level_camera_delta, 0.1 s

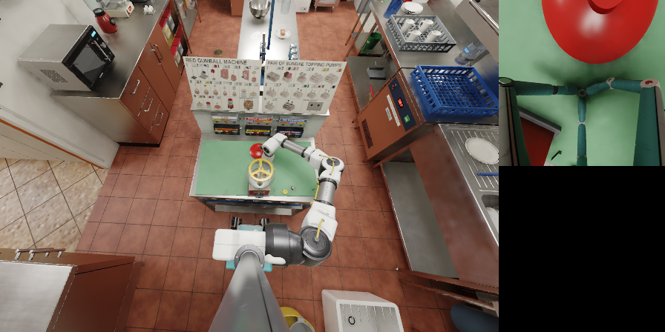R 121 1152 503, 0 100 0, 100 0 9, 18, tips 0 -15 168, 13 8 168, -14 8 168. Base. Camera 2025, 0 92 40, 100 0 0

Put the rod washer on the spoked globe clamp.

R501501501500500500501t500500500i500500500m500500500 B500500500
